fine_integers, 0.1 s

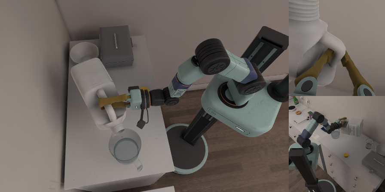R 398 -342 277, 70 -72 -1, 12 11 99, 16. Camera 558 -91 832, -42 -25 -87, -58 81 4
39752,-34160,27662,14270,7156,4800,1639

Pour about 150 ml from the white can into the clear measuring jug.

39583,-33911,27935,14042,7287,4617,0
